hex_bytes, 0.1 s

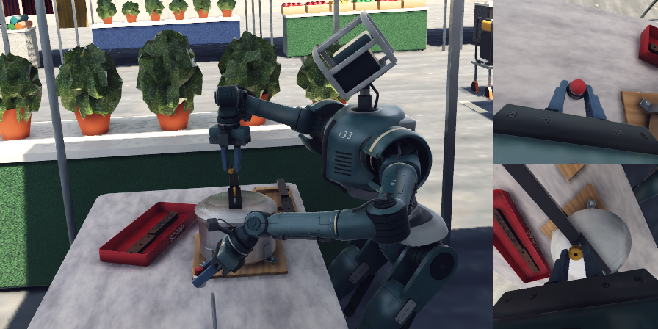R -71 547 1748, 0 100 1, 92 0 -39, 25. L -151 713 1386, -74 67 7, 9 0 100, 31. Base. Camera 793, -1 30 96, 100 5 0

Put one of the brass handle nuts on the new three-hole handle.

7EE8098027FB80B7DEFEF800800800800800800FFC800800800
